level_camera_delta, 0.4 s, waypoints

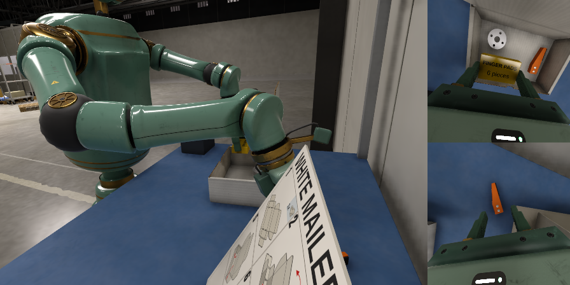R 141 282 359, 38 91 -15, 13 -22 -97, 52. L 68 261 737, 16 99 -5, -29 0 -96, 77. Base. Camera 377, -2 33 94, 100 6 0

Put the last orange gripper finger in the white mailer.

R510500495498498497500 L499499500500500500490 B500500500
